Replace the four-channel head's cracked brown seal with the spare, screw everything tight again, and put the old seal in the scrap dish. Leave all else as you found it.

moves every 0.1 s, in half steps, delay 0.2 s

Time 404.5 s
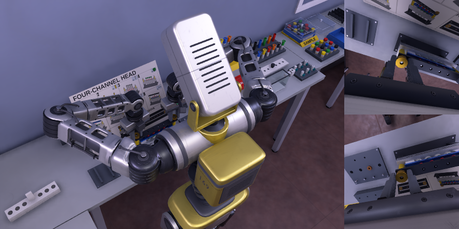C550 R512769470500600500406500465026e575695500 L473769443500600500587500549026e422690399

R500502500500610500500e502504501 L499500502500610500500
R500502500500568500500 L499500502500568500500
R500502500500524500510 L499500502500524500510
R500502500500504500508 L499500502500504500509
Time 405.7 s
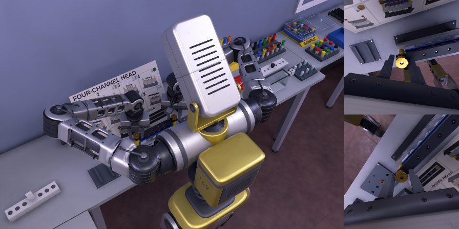C550 R512769470500600500402500480034e575695500 L473769444500600500594500534035e422690399

R500500500500382500500 L500502500500382500500
R500500500500382500500 L500502500500382500500
R500500500500382500500 L500500500500382500500e498506496
R500500500500382500500e500492500 L500498500500382500500
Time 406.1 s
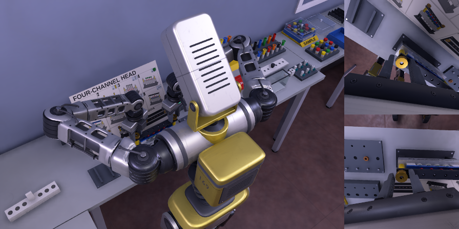C550 R512769470500600500454500411034e574693500 L473769443500600500533500595035e422692398

R500500500500382500500 L500500500500384500500
R500500500500384500500 L500500500500384500500
R500500500500384500500 L500502500500382500500e500504500
R500500500498382499500 L500500500500382500500
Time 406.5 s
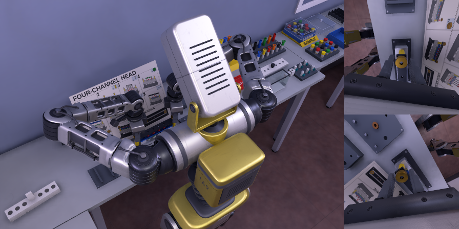C550 R512769470500600501530501404034e574692500 L473769444500600500457500590035e421692398

R500500500500382500500e498490499 L500498500500382500500
R500500500500382500500 L500500500500382500500e500504500
R500500500500382500500 L500500500500382500500
R500500500500384500500 L500500500500382500500
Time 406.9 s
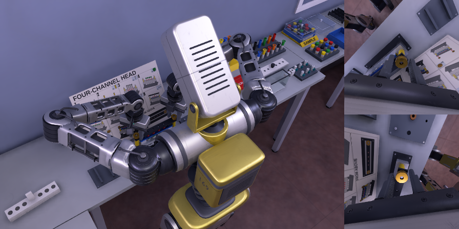C550 R512769470500600500593500463034e574691500 L473769444500600500403500522035e421694398

R500502500500384500500 L500502500500384500500
R500500500500382500500 L500500500500384500500e498504499
R500500500500382500500 L500500500500382500500
R500500500500382500500 L500500500500382500500
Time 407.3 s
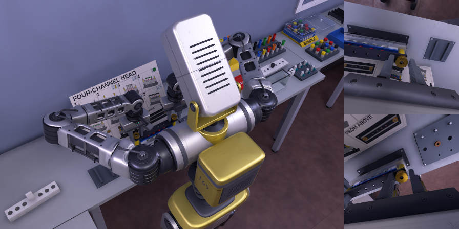C550 R512769470500600500587500549034e574690500 L473769444500600500421500439035e421696397

R500498500500382500500e498490499 L500500500500382500500
R500500500500384500500 L500500500500382500500e502506501
R500500500500392500500 L500500500500392500500
R500500500500432500500 L500500500500434500500
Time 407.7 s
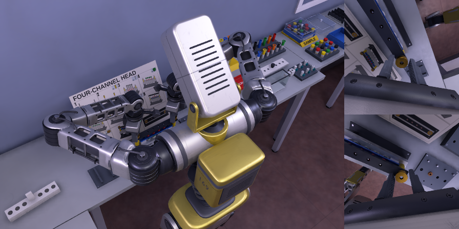C550 R512769470500600500516500599034e574689500 L473769444500600500499500400035e421698397

R500500500500476500500 L500500500500476500500
hold
hold
R500500500500500500465 L500500500500500500465
